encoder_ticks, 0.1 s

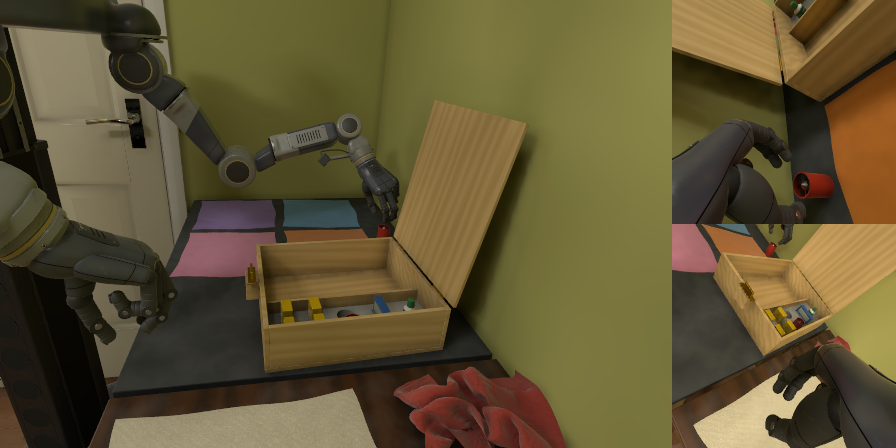R joints 84 32 -42 117 69 -115 -44, 334 -330 183, 0 0 -100, 71 70 0, 23, tips 16 28 125, 24 66 125, 7 66 125, -10 41 66, -21 39 59. L joints 20 45 -4 61 33 -78 -76, 643 293 91, 24 17 -96, -58 82 0, 46, tips 15 -17 124, 23 -77 125, 7 -78 125, -10 -40 66, -22 -39 60. Torso joints 563. Base. Camera 579 -656 469, -5 91 -40, 100 8 5
3008,2406,1566,3379,2832,737,1544,23,16,28,125,24,66,125,7,66,125,-10,41,66,-21,39,59,2277,2557,2002,2737,2424,1156,1183,46,15,-17,124,23,-77,125,7,-78,125,-10,-40,66,-22,-39,60,563,0,0,2048

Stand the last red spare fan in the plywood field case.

3008,2406,1566,3379,2832,737,1544,23,16,28,125,24,66,125,7,66,125,-10,41,66,-22,39,59,2277,2568,2007,2699,2437,1174,1161,46,15,-16,124,23,-77,125,7,-78,125,-10,-40,66,-21,-39,60,563,0,0,2048
